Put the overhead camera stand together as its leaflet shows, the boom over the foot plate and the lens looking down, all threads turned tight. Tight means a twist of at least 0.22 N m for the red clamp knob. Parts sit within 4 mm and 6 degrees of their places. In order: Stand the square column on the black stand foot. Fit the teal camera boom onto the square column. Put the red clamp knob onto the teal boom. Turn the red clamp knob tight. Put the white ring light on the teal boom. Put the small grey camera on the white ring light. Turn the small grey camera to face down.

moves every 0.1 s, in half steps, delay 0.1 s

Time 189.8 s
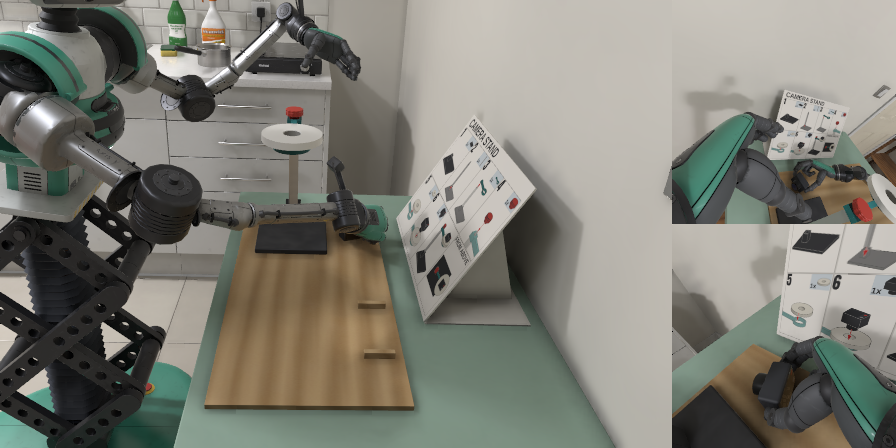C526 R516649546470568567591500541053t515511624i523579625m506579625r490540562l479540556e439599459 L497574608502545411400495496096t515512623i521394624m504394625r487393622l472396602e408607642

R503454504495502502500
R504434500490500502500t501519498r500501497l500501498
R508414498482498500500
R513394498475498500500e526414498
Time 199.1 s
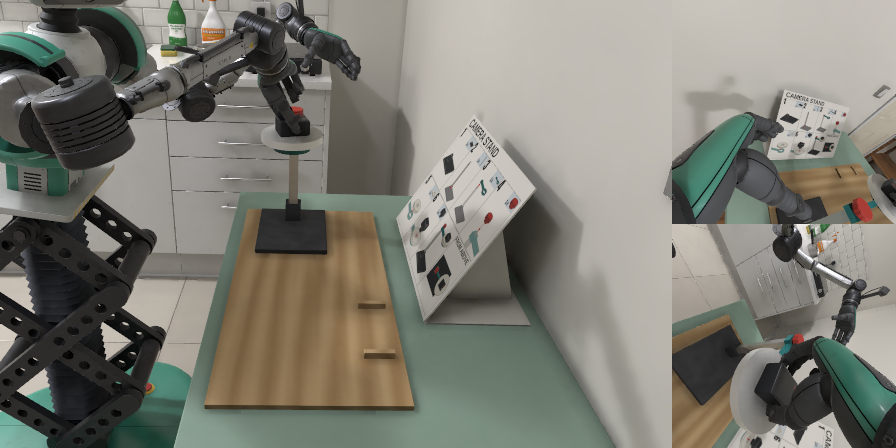C526 R482585526545588516469499595044t515516625i524575626m506575625r490540566l478539560e426559428 L497574608502545411400495496096t515512623i521394624m504394625r487393622l472396602e408607642

Rt501506499i500498499m500499499r500500499l501500499
Rt501511498i499496499m500497499r500500497l501500497
R500500500t501512498i499495499m500495499
Rm500495499r500500497
R499500502500502500500t501511498i500493499m500494498r500500497l501500497
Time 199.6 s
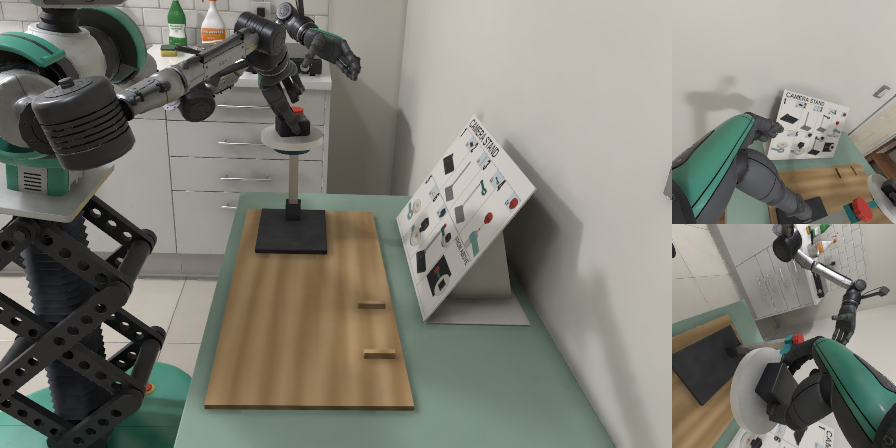C526 R482585526545588516469499595042t515518624i524574625m506575625r490540564l479539558e426559428 L497574608502545411400495496096t515512623i521394624m504394625r487393622l472396602e408607642

R499500502500512500500
R499500502500522500500m500494499r500500497
R498498504500534500500i499494499m500495499r500500497l500500498
R499498506500544500500e491474495
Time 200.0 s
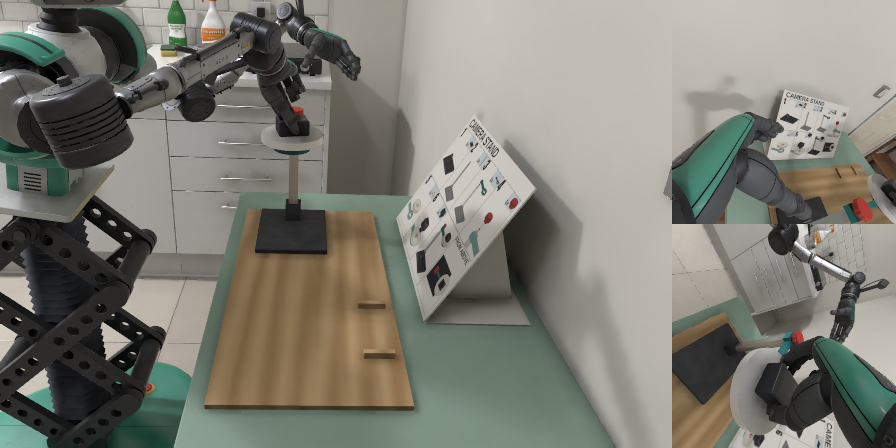C526 R482585526546588512477499597042t515517624i524574625m506574625r491540561l480539555e426558428 L497574608502545411400495496096t515512623i521394624m504394625r487393622l472396602e408607642

R499500506500552500500r500501497l500500498
R499500506500556500500
R500500504500560500500
R502500505500562500500r499501499l500501499
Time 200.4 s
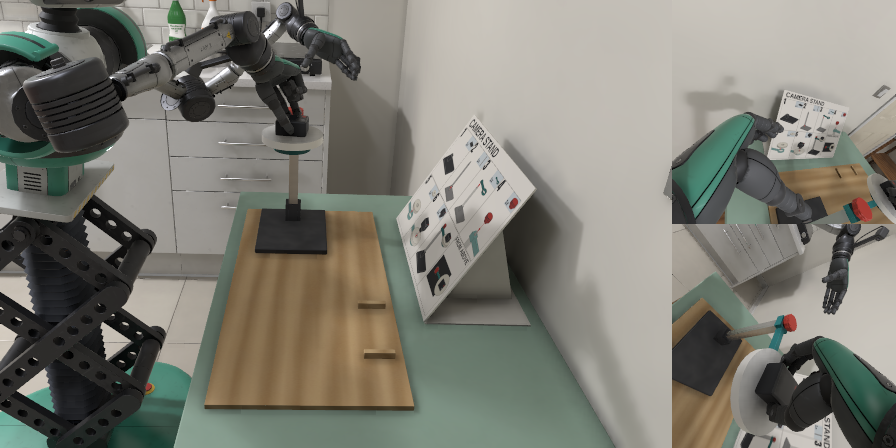C526 R481585527547588493517498598042t515517624i524574625m506574625r491541558l479539553e426551429 L497574608502545411400495496096t515512623i521394624m504394625r487393622l472396602e408607642

R502498505499562502500
R502498505499562502500e528462549
R503500506500562500500r500501499l500501499
R503500506500562500500
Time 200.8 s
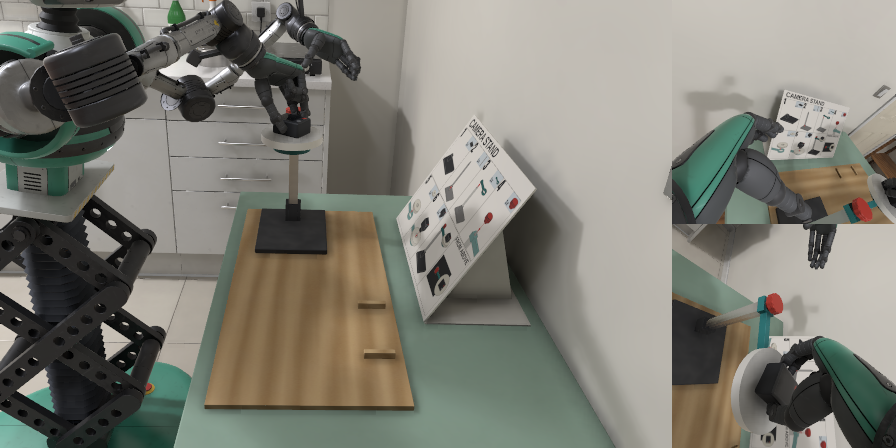C526 R482585527538589474558499581042t515517624i524574625m506574625r490541557l479540552e431544438 L497574608502545411400495496096t515512623i521394624m504394625r487393622l472396602e408607642

R503500504500562500500
R503500504499562502500e527468569
R504500505499562502500
R504500505499560502500
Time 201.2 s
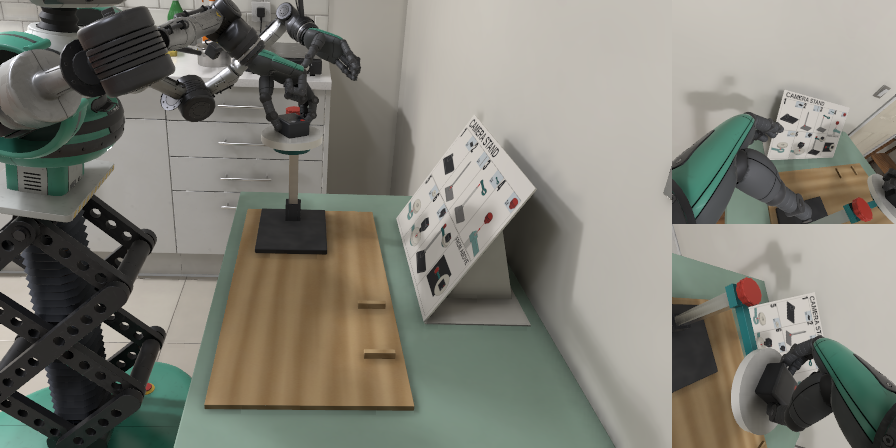C526 R482585527525589461585499552042t515517624i524574625m506574625r490542556l478541551e436540448 L497574608502545411400495496096t515512623i521394624m504394625r487393622l472396602e408607642

R504500502500554500500
R502500501499546502500
R502500501499534502500
R501500503499524502500
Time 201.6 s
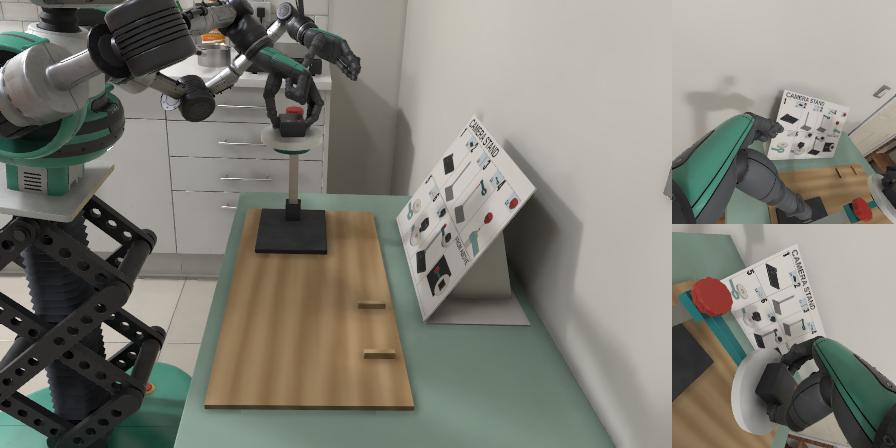C526 R482585527506589455599500512042t515517624i524574625m506574625r490542556l478541551e440537462 L497574608502545411400495496096t515512623i521394624m504394625r487393622l472396602e408607642

R499500502500514500500
hold
hold
R500498500t502509499i500496499m500496499r500501500l500501500
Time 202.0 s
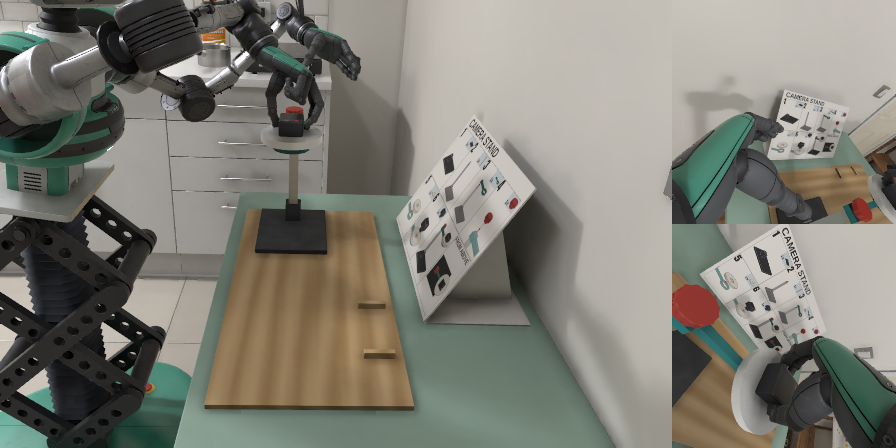C526 R482585527502589454600500504042t515517624i524574625m506574625r490542556l478541551e441537464 L497574608502545411400495496096t515512623i521394624m504394625r487393622l472396602e408607642

Rt501503500i500499500m500499500l500501500
Rt500499500i500501500m500501500r500499500l500499500
Ri500501500m500501500r500499500l500499500
Rt500498500i500502500m500502500
Rt500498500i500502500m500503500
Rt500494500i500507500m500506500r500500501l501500501
Rt500495500i500507500m500507500r500498503
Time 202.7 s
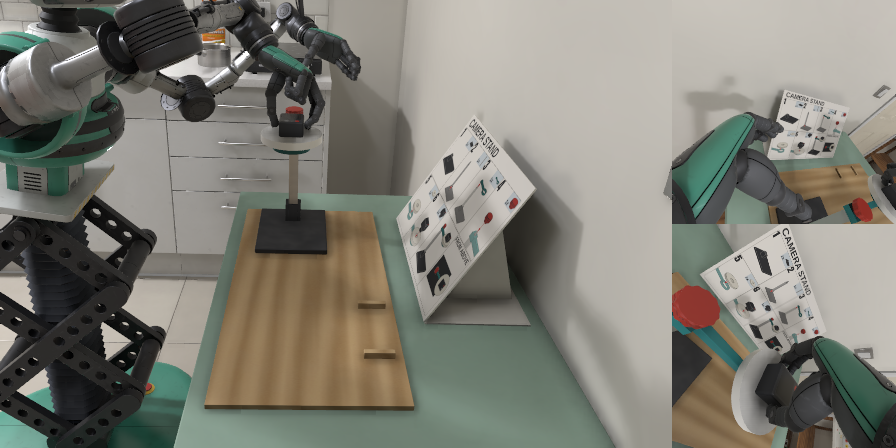C526 R482585527502589454600500504050t514513624i524578625m506578625r490542556l478541551e441537464 L497574608502545411400495496096t515512623i521394624m504394625r487393622l472396602e408607642

Ri500506500r500499506l501499505
Rr500499504l500499504
R499494502r500500503e495488504
R498474508r500500502l500499504e485466512
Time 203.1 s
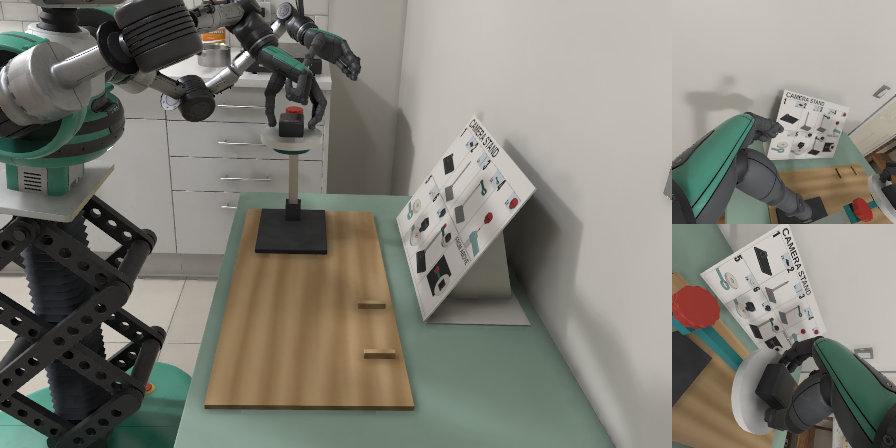C526 R482585527502589454600500504059t514510624i524583625m506583625r490540562l478540556e441536465 L497574608502545411400495496096t515512623i521394624m504394625r487393622l472396602e408607642

R501448512e480456517
R510424503r500500502e481464510
R524408485r500500502e480470499
R542410454r500500502l500500501
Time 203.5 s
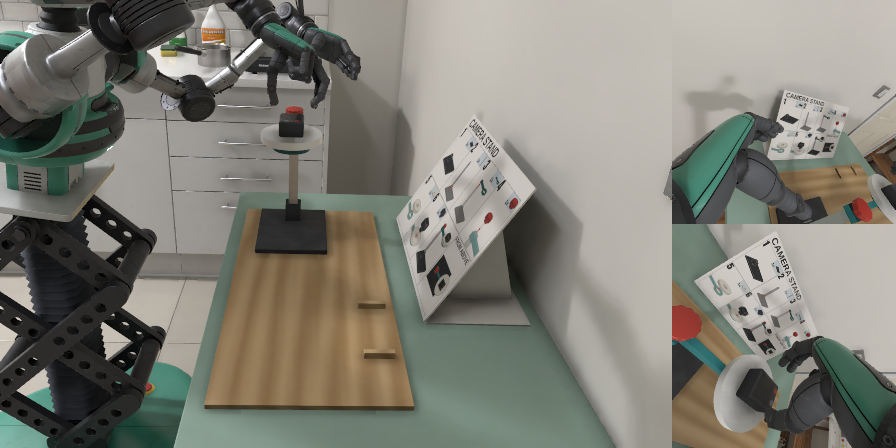C526 R484573529502589454600500504059t514510624i524583625m506583625r490540564l478539559e437529467 L497574608502545411400496496096t515512623i521394624m504394625r487393622l472396602e408607642

R556416432r500500502
R562424417
R561430415498500499500
R558438420e485492476
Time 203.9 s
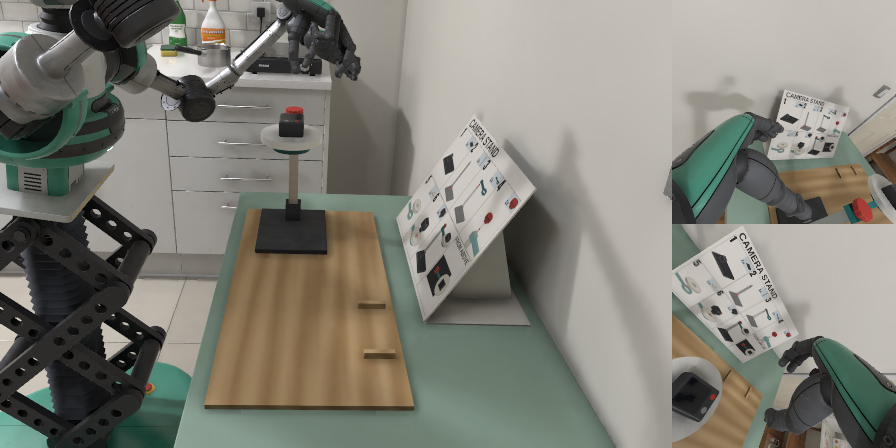C526 R496556514502589454600500504059t514510624i524583625m506583625r490540566l478539560e434527461 L498574608502545411400495496096t515512623i521394624m504394625r487393622l472396602e408607642

R553446431
R541458445
R529470459
R517484477
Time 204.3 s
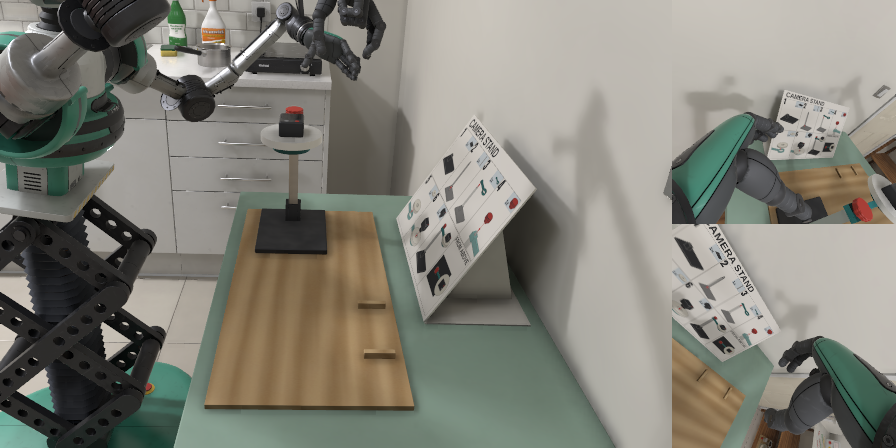C526 R507545499501588453600500503059t514510624i524583625m506583625r490540566l478539560e432526457 L497574608502545411400495496096t515512623i521394624m504394625r487393622l472396602e408607642

hold
hold
hold
hold
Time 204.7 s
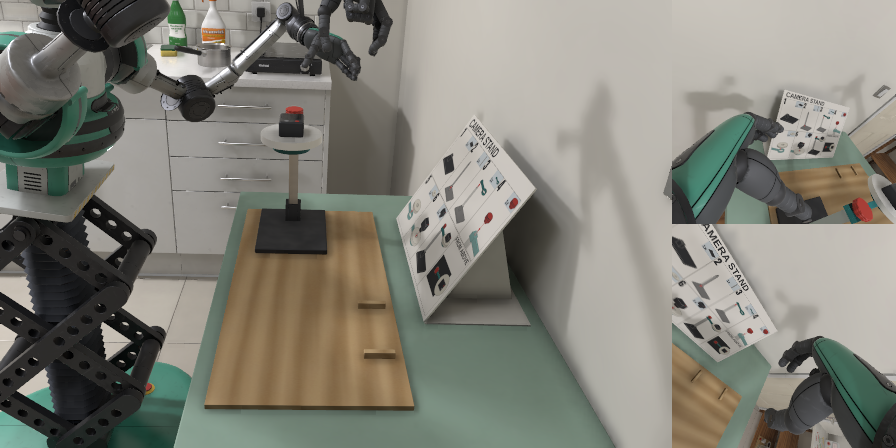C526 R507544499502588453600500504059t514510624i524583625m506583625r490540566l478539560e432526456 L497574608502545411400495496096t515512623i521394624m504394625r487393622l472396602e408607642

hold
hold
hold
hold
